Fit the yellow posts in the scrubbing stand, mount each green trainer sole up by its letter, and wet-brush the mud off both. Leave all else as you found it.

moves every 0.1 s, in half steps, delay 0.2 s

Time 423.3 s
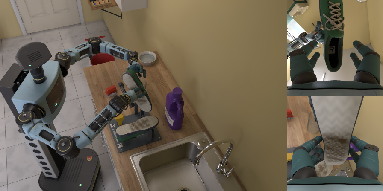C547 R493773505538550578578438502064t519461631i519542631m481544631r481458631e415768417 L491766532509486401586451515085t519551630i519450631m481450631r481550631e418780624

R481520510440434468500e526464563 L496414519
R479524509438434467500 L495404504m500506501
R479522509437434469500 L494406499m500503500
R478520510437434469500 L495408497m500501500
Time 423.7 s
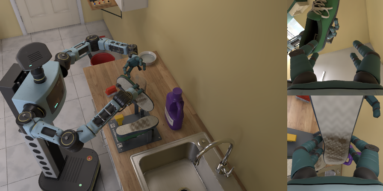C547 R491776506522568569559434546064t519462631i519542631m481545631r481458631e420764426 L491757538509486401586451515085t519551630i519450631m481448631r481550631e418776625

R477520512437434469500 L497418498
R477522512438434467500 L497428498
R478522510438434467500 L497444498
R478524510438436467500 L495458497
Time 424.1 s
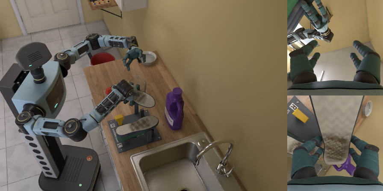C547 R488780508514585551528447580064t519462631i519542631m481545631r481458631e422759435 L491744538509486401586451514085t519551630i519450631m481450631r481550631e419773624

R478536510440436468500e503476548 L495474497
R478550510443440470500e502486536
R482560508457454478500e502500520
R486562504473472487500e503512506
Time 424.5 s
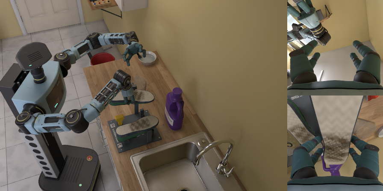C547 R484787509518596521481482597064t519462631i519542631m481545631r481458631e423754445 L491736538509486401586451515085t519551630i519450631m481450631r481550631e421771623

R491544499
hold
R495506497
hold
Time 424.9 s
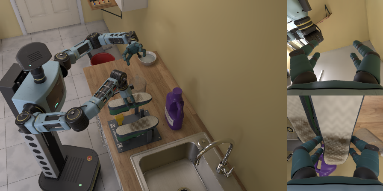C547 R483796510523597509465500594064t519462631i519542631m481545631r481458631e423755445 L491736538509486401586451515085t519551630i519450631m481450631r481550631e421771623

hold
hold
R499516497503500499500
R502536497
